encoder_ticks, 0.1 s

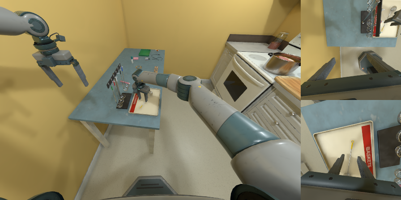R joints 79 -2 -96 51 -104 77 -95, 743 44 65, 12 -6 -99, 48 88 0, 52. L joints -39 132 34 99 120 -74 31, 582 402 361, 0 0 -100, 0 -100 0, 128. Torso joints 767. Camera 137 0 692, 69 -2 -73, -3 -100 0
2941,2022,958,2627,867,2929,966,52,1606,3552,2437,3179,3416,1208,2400,128,767

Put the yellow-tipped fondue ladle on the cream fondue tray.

2983,2039,972,2678,888,2971,987,60,1606,3552,2437,3179,3416,1208,2400,128,767
